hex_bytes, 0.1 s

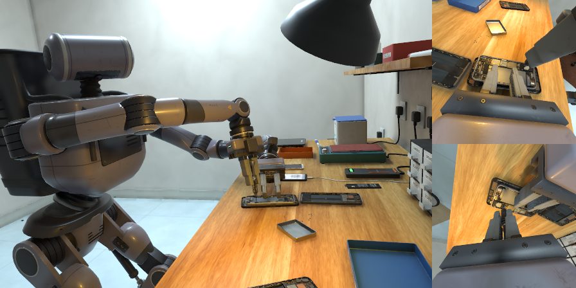R 81 268 839, 13 95 -29, 91 0 42, 13. L 134 313 853, -11 49 -87, -99 0 13, 28. Camera 339, -2 18 98, 100 9 0

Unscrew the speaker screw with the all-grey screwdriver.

8057EA7FF76D7F862FF71800800800800800800B3B
